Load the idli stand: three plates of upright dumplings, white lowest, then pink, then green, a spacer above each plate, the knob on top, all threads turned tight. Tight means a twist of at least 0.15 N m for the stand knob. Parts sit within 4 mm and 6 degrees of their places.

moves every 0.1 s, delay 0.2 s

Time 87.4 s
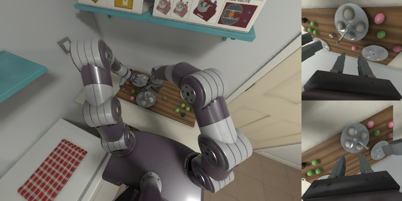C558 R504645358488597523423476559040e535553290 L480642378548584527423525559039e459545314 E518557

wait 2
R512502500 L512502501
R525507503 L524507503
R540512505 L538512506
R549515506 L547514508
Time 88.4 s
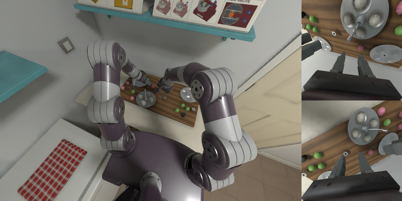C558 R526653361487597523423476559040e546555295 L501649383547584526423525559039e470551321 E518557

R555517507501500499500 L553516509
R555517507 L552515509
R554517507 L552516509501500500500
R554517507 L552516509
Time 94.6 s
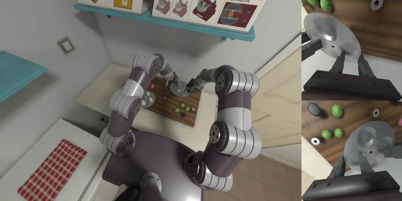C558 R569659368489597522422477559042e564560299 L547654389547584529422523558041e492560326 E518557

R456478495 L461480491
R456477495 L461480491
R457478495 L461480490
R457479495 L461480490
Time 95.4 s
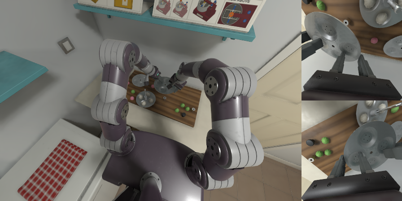C558 R535643363489597522422478559041e548550291 L513638384547584529422523558041e473546315 E518557

R453500494 L458503490498501499500
R453502494 L458505490
R457503495 L461506490
R463503496 L467506490
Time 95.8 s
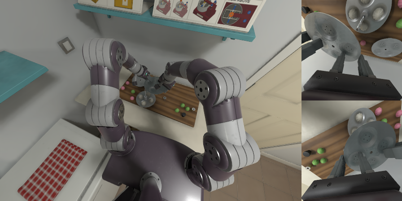C558 R517643360489597522422478559041e540551290 L494638382547584528423524559041e465545313 E518557

R471504497 L475506491
R479504498 L484506493
R488502500 L493504495
L499502496
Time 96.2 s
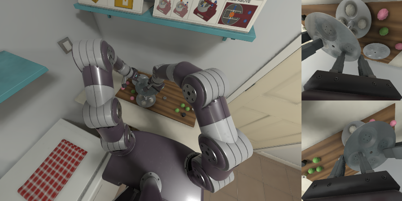C558 R504645358489597522422478559041e535553291 L481640380547584528423524559041e460546313 E518557

R498497501 Le500495505
hold
hold
Le500496503
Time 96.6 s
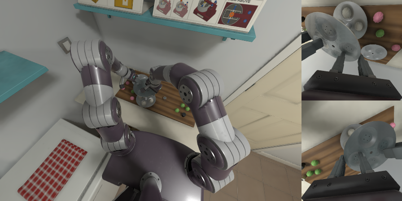C558 R502646358488597522422478559041e534554291 L479641380547584528422524559041e459546314 E518557

Le500496503
Le500496503
Le500496503
Le500496503
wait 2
R500496501502501500500 L504499496500501498500
R500495501502501499500 L505499495500501497500
R500494501502500498500 L504499495500500496500
R500495501502500498500 L504499495500500496500
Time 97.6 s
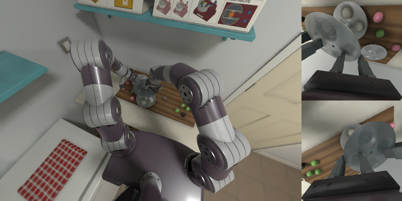C558 R502646358489597522422478559041e534553290 L479641379547583528423524559041e459546313 E518557

hold
R499497501
R499497501502500501500
hold
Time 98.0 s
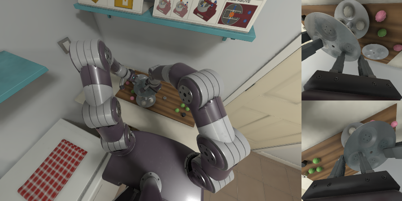C558 R503645358493597523422480559041e533553290 L480641379550582529423525559041e458546313 E518557

hold
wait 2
R498498501 L503501496
R498499501 L503502496
R498499501
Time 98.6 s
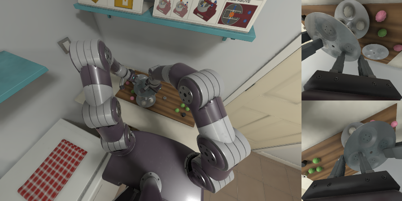C558 R503645358493597523422480559041e533553290 L480641379550582529423526559041e458546314 E518557

hold
hold
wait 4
R498499502 L503502496
R498502502 L503504496
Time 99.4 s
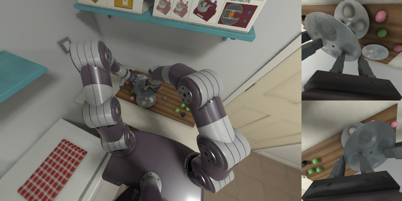C558 R503646357493597523422480559041e533553290 L480642379550582529423526559041e458546314 E518557

R498503502 L503505496
R498502502 L503505496
R498500501 L503503496
hold
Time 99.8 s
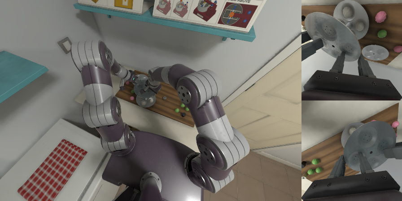C558 R503648358493597523421480559041e533554291 L480644379550582529423526559041e458547315 E518557

hold
hold
hold
R499508502 L503512496
R499521502 L503524496
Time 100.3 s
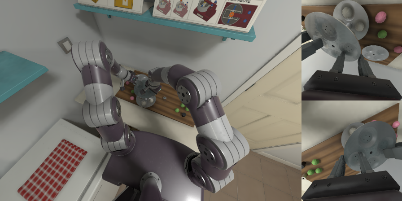C558 R503648357493597523421480559041e533555291 L480644379550582529423526559041e458547315 E518557

R498529503 L503531496499500499500
R498532503501499501500 L503533495
R498531502 L503534494499499499500
R499529502502499501500 L503532494
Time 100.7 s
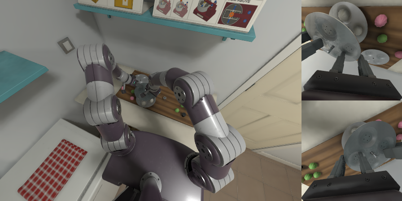C558 R503660358493597522421481558042e531560295 L480656379550582529423526558041e457554321 E518557

R498522502 L503525494
R498515502 L503517495
R498506502 L503509495
L503503495
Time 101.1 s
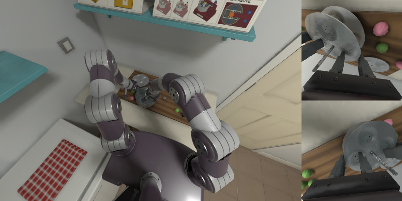C558 R503671357493597522420481557041e529566299 L479667379549582530422526557041e456561326 E518557

hold
hold
R501495500 L500499498
R504494498 L497498501
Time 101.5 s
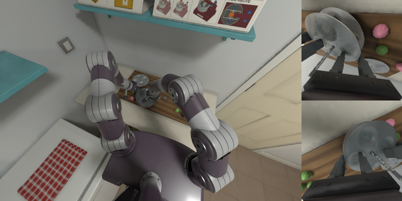C558 R503672358493597523420481557041e529567299 L479668379549582530422526557041e456561326 E518557

R506493495 L495495502
R506493494 L495493503
hold
R502498498
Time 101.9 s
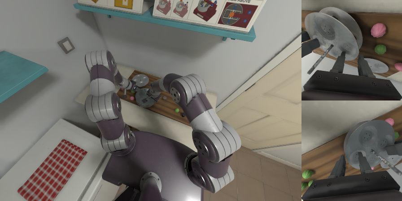C558 R505670357492597524421479557040e531564298 L478666380550582529423527558039e455561327 E518557

hold
hold
L500498499
hold
hold
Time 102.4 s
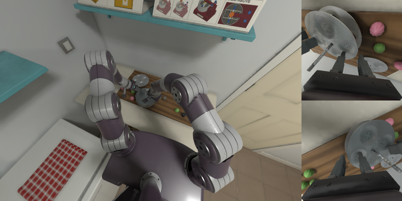C558 R505669356492597524421479557040e531564297 L477666380550582529423527558039e455561327 E518557

hold
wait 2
R502499498 L503499498
hold
R502499499
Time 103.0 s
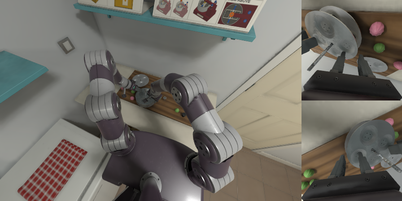C558 R506669356492597524421479557040e531564297 L478666380550581529423527558039e455561326 E518557

L501499499
hold
L500498499500500500511
R501493498 L500488498
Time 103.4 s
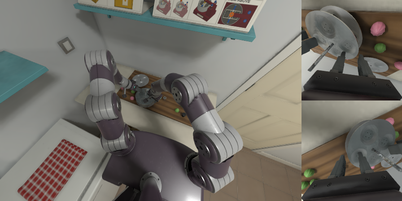C558 R506669356492597524421479557040e531564298 L478666380550582529423527558039e455561327 E518557

R501487498 L499477498500502502500
R501484498 L496472496500507505500
R501485498 L493474495499512509500
R500490499 L491476494498514512500
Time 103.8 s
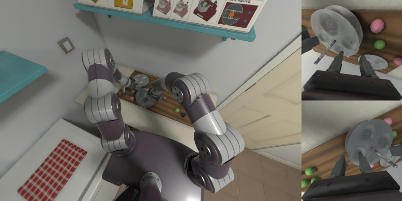C558 R506665356492597524421479557040e532561296 L477659380549583527424524561050e456556323 E518557

L490478495498515512500
L490479495498515512500
L489480495498516512500
L489486494499517511500
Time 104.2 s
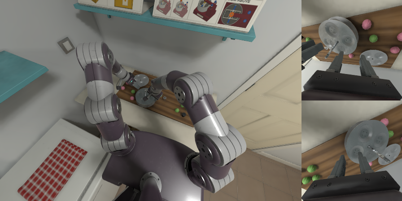C558 R506663356492597524421479557040e532560295 L473649378539591516435514575050e458550319 E518557

L489495493500518509500
L490509493502518505500
R501499499 L490522494503518501500
L491534494503518498500
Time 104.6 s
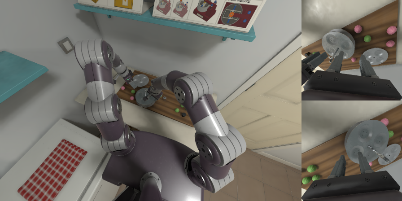C558 R506663356492597524421479557040e532560295 L468648376530595508455507589050e458549319 E518557

L492541495504519496500
L492543494504518495500
L493542494504516495500
L494534494504513496500
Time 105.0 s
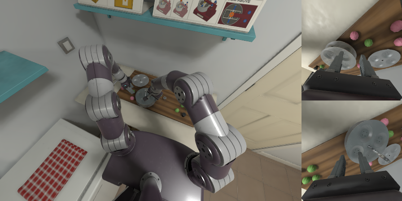C558 R506663356492597524421479557040e532560295 L464664374536593504481504598050e453559327 E518557

L496524495503510497500
L498512497502505499500
hold
hold
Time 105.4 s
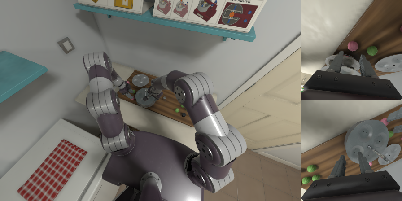C558 R506663356492597524421479557040e532560295 L462675373541591502495500600050e449567332 E518557

hold
hold
L500508499500500500489
L500517498
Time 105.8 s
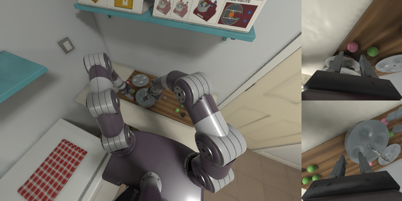C558 R506663356492597524421479557040e532560295 L462675373541591502495500600050e448567332 E518557

L502520498
L504517499
L504510499
hold
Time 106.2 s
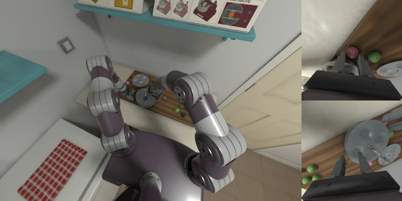C558 R506663356492597524421479557040e532560295 L462683373541591502495500600039e448573335 E518557

hold
hold
hold
L501499499500500500497
L501499499500500500496
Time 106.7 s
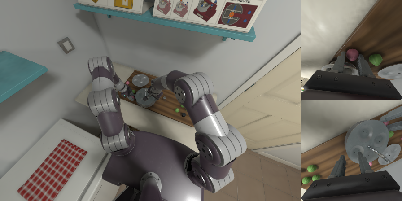C558 R506663356492597524421479557040e532560295 L463684373541591502495500600039e448573336 E518557

hold
hold
hold
L500499499500500500497
L500499499500500500496
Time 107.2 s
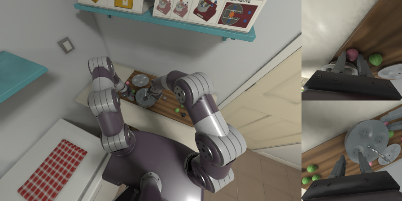C558 R506663356492597524421479557040e532560295 L463684373541591502495500600036e448573336 E518557

L501499499500500500509
L501499499501500500497
hold
L500498499500500500500
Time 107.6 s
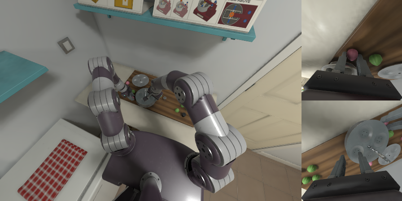C558 R506663356492597524421479557040e532560295 L463684373541591502495500600034e448574336 E518557

L501498498500500500509
hold
L501499499
hold
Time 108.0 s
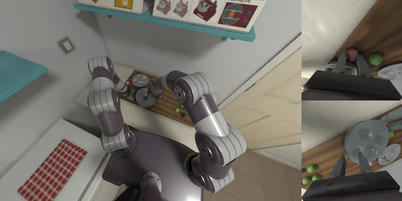C558 R506663356492597524421479557040e532560295 L463684373541591502495500600034e448573335 E518557

hold
R501499504502496500510 L496487499
R501498511503492499500 L494473499
R502497517505488497500 L498459497500498500500
R502497521506485496500 L506451493499496500500
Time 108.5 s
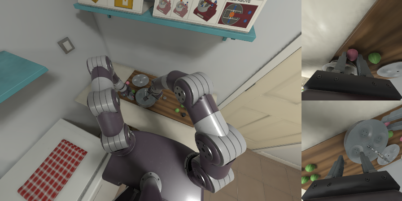C558 R506663359491596525418478552050e533561296 L461679373541591503495499600033e448570333 E518557

R502496524507483496500 L518449488499493500500
R502496525507483497500 L530455483499490500500
R502496525507483497500 L541471478500487500500
R502497525507483496500 L547486475500485500500
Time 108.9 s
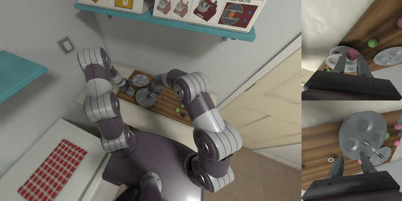C558 R507662369489594531407480530050e533564300 L468660369540591507485500599034e454554322 E518557

R502497525508483496500 L545499475500485499500e524487482
R501496525508483496500 L539506477499487499500e520494490
R501497525507482497500 L525514484499492499500e513502500
R501500525507482497500 L512517491500496500500
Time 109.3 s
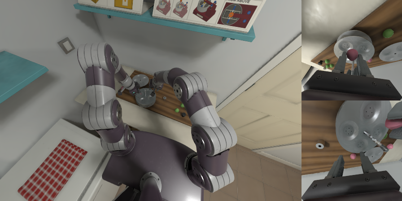C558 R507661380486592537401483504050e534568304 L485658360538591515465500594034e464548313 E518557

R501505525507483496500 L504512496
R501510525507483496500 L501504498
R501515524507483496500 L501500499500500500500
R501520524508483497500 L501499499
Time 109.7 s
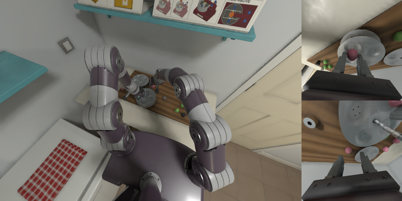C558 R507664391480589541403489477050e536576310 L488663358537591516462500592034e466550314 E518557

R501525523508483497500
R502526522507485497500
R501522517505488497500
R501515512504491498500
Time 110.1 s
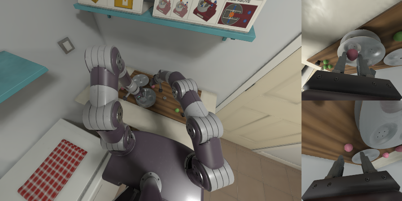C558 R507674401474586544411497454050e537590316 L488663358537591516461500592034e466550315 E518557

R500507505
hold
hold
hold
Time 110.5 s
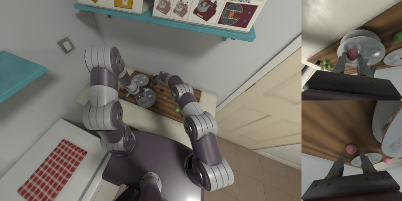C558 R507678405472585544415500447050e537596318 L488663358537591516462500592034e466550314 E518557

R501499499
hold
hold
hold
R498507502500499500489 L500504497
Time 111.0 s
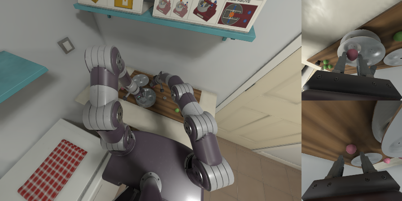C558 R507678405472585545415500447050e538596318 L488663358537591516462500592034e466550315 E518557

R496515506 L499509497
R496519507 L499511498
R497516505 L500509499
R499509502
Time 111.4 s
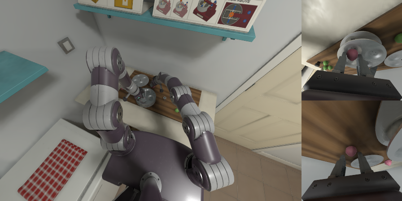C558 R506683407472585544416500446039e537604320 L488666357538591516462500592034e465552316 E518557

R500502500
L501499498
hold
hold
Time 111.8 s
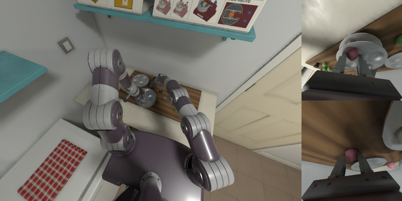C558 R505686408472585544416500446039e537608321 L488668357537591516462500592034e465553317 E518557

L500499499
L500499498500500500510
L501499498500500500507
hold
hold
